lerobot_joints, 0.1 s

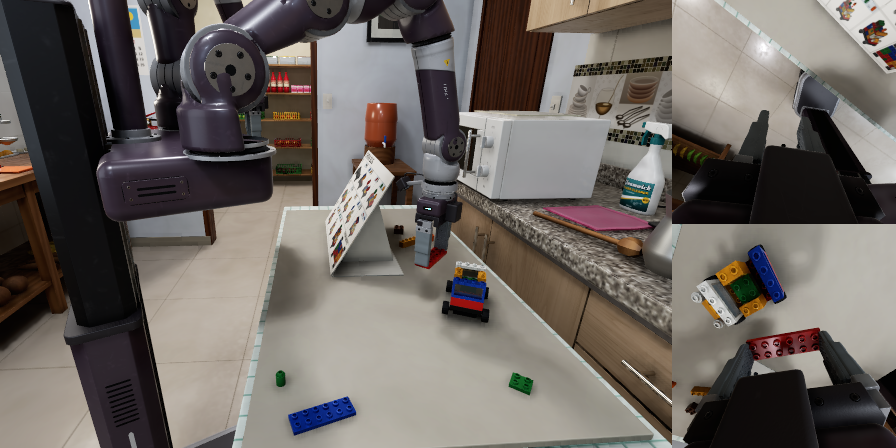R joints 5 54 10 100 1 16 61, 456 -221 948, 0 0 -100, -92 -39 0, 89. L joints 40 -5 33 119 0 33 -42, 266 361 1138, 0 0 -100, -2 -100 0, 40. Torso joints 865. Base. Camera -66 -721 1262, 47 81 -34, 87 -49 1
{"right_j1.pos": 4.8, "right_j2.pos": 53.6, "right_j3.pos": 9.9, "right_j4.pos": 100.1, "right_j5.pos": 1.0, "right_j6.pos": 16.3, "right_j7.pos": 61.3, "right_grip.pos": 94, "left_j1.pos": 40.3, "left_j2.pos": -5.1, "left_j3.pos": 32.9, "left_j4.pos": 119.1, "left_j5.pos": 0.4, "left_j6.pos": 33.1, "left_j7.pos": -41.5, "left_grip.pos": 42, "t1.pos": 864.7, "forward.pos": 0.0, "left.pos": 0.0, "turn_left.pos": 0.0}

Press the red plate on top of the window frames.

{"right_j1.pos": 8.4, "right_j2.pos": 59.3, "right_j3.pos": 6.2, "right_j4.pos": 90.0, "right_j5.pos": -0.4, "right_j6.pos": 24.1, "right_j7.pos": 50.5, "right_grip.pos": 85, "left_j1.pos": 40.2, "left_j2.pos": -5.1, "left_j3.pos": 32.9, "left_j4.pos": 119.1, "left_j5.pos": 0.3, "left_j6.pos": 33.1, "left_j7.pos": -41.4, "left_grip.pos": 42, "t1.pos": 864.6, "forward.pos": 0.1, "left.pos": 0.0, "turn_left.pos": 0.0}
